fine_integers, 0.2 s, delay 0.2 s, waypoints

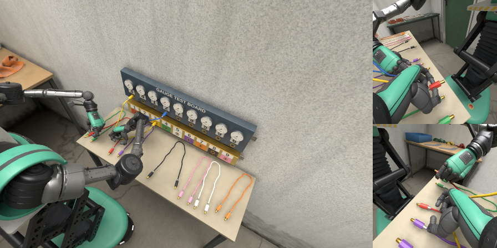R 399 -81 43, -46 -6 -88, -16 99 2, 15, tips 17 26 107, 17 68 108, 6 44 74, -10 40 66, -21 40 60. L 352 61 66, -46 8 -88, 16 99 1, 3, tips 18 -35 105, 18 -60 106, 6 -46 62, -11 -43 55, -22 -42 50. Base. Camera 48 -645 967, 58 26 -77, 50 -86 8
39906,-8128,4274,2190,-26460,280,1474,1724,2612,10653,1714,6796,10750,602,4377,7419,-1002,4005,6640,-2130,3954,5951,35159,6083,6620,-2078,-26490,-659,255,1810,-3527,10489,1825,-5999,10647,647,-4566,6220,-1056,-4334,5478,-2186,-4246,4990,0,0,0

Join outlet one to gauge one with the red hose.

37782,-7512,3685,4404,-25982,1426,1427,1728,2603,10654,1709,6783,10749,593,4373,7405,-955,4020,6674,-2130,3854,5951,35227,6337,6507,-2136,-26495,-584,0,1971,-4678,9941,2039,-4856,10019,651,-4517,6142,-1084,-4347,5468,-2186,-4253,4950,11,-35,-8
